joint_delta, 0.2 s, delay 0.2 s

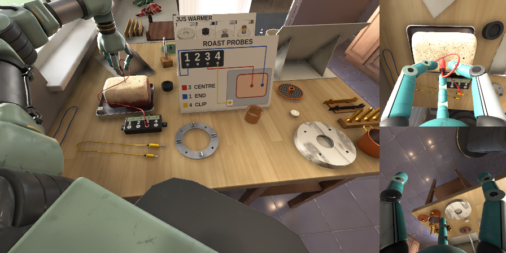R joints 113 81 -85 118 -132 147 96, 335 -429 1123, 0 0 -100, 42 91 0, 142, tips 0 -82 147, 71 41 147, -71 41 147. L joints 108 62 -107 68 129 -109 -167, 523 548 1037, 4 7 -100, 89 -45 0, 25, tips 0 21 147, 18 -10 147, -18 -10 147. Torso joints 387. Base. Head 25 51. Camera 94 33 1416, 57 27 -78, 43 -90 0

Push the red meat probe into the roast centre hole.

R501500500501500501500500 L489484508436557471463484t500490500i494504500m508504500 B500500500
